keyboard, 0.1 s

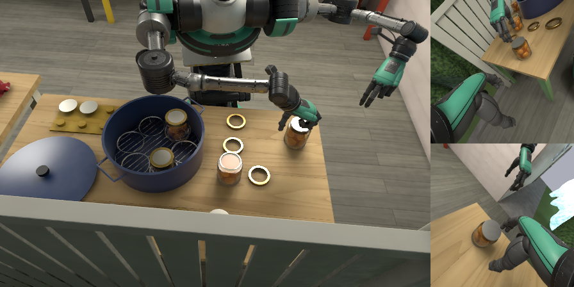R 273 724 607, 0 100 0, 98 0 22, 83, tips 15 -2 124, 24 95 125, 6 95 125, -10 40 66, -22 39 60. L 548 714 739, -1 100 0, 59 1 81, 83, tips 15 2 124, 24 -96 126, 6 -95 125, -10 -41 66, -21 -39 60. Base. Camera 854, 2 81 59, 100 -2 0

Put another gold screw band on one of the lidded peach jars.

R> a18 s19 e9 x1
